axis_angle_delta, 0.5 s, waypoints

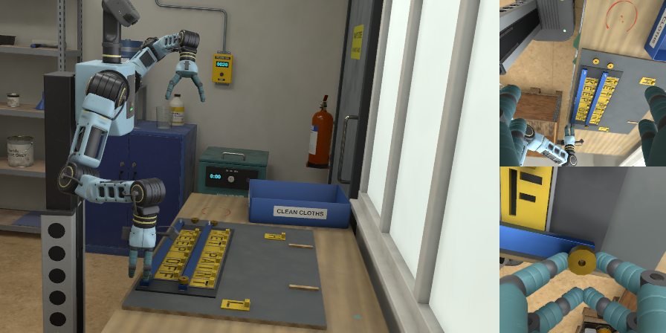R 212 -555 53, -7 -3 -100, 8 -100 2, 19, tips 18 -18 131, 19 17 131, -19 6 127, -19 -6 127. L 302 140 444, -1 -34 -94, 100 0 -1, 112, tips 19 66 131, 19 -66 131, -19 -66 131, -19 66 131. Base. Camera 330 -1801 652, 12 97 -23, 99 -10 7

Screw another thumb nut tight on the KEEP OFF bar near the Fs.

right position: 1.1 1.9 -0.1; rotation: 0.00 0.00 -1.00 73.6; gripper: 0.4; thumb: 0.0 1.3 -0.4; index: 0.0 -1.8 -0.8; middle: 0.0 -0.4 -0.2; ring: 0.0 0.5 -0.2
left position: 0.0 0.0 0.0
base: 0.0 0.0 0.0
